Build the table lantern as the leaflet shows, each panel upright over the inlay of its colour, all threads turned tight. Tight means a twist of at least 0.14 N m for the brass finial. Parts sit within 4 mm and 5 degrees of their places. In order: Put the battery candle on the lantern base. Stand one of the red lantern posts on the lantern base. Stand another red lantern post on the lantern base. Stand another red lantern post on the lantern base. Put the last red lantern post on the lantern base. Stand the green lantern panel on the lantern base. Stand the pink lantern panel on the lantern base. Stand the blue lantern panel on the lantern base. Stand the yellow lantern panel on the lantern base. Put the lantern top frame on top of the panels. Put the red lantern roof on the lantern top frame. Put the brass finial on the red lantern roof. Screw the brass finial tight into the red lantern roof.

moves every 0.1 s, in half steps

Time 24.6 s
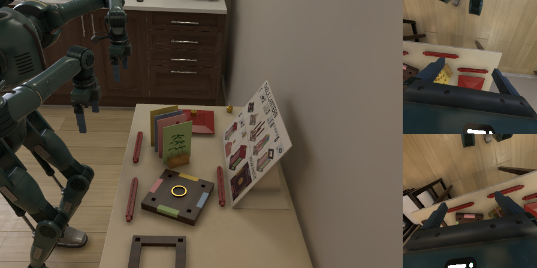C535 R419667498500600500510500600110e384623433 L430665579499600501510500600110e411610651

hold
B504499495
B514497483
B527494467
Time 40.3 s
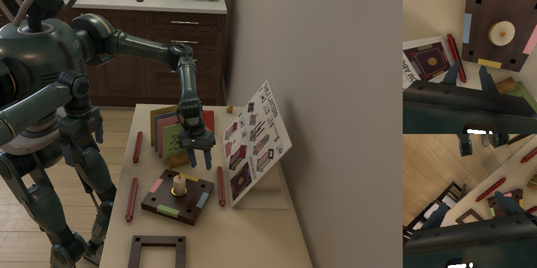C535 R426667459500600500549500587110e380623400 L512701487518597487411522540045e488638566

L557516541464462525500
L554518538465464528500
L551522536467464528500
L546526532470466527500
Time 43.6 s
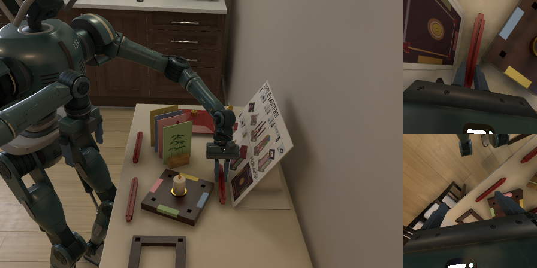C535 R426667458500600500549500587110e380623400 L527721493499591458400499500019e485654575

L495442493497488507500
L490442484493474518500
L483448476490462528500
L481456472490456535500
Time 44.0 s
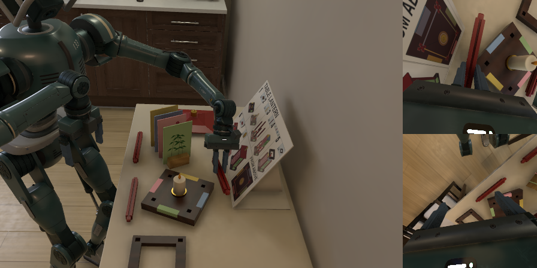C535 R426667458500600500549500587110e380623400 L525708489495588452404483478019e486650577

L481464472491452537500
L481466469490452538500
L479468468490452538500
L480474471491454539500
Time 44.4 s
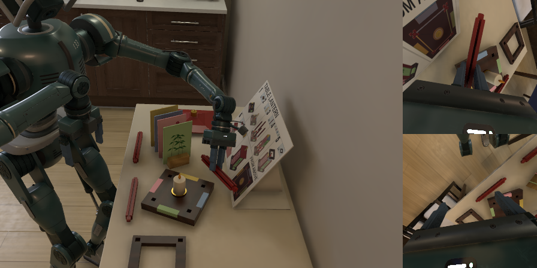C535 R426667459500600500549500587110e380623400 L521701483490583445422459452019e486650576

L480476471492454542500
L480478471493456543500
L481478469495456545500
L481478469495458545500
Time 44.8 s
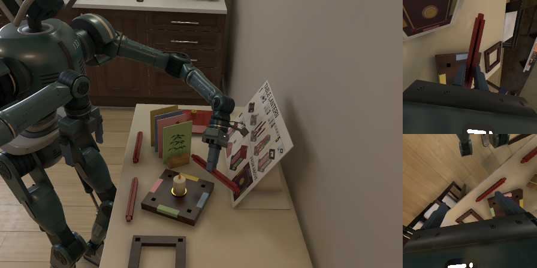C535 R426667458500600500549500587110e380623400 L516695476484575436465435432019e486650575

L481480472496460546500
L480480471497460549500
L480480471497460549500
L481482472498462550500
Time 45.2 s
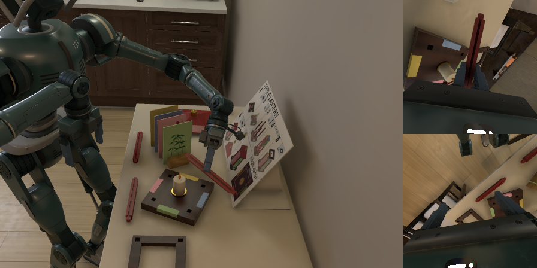C535 R426667458500600500549500587110e380623400 L512691470478567429510430430019e485651573

L481482472498464550500
L481482472500464551500
L480484471501466552500
L481486469501468552500
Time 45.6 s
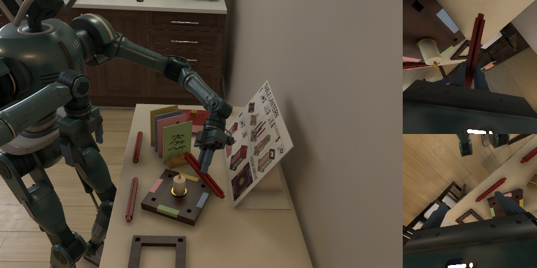C535 R426667459500600500549500587110e380623400 L508688464473559424553443438019e485653571

L483488471501468552500
L481492472503470554500
L480494474503472557500
L481498472503474557500
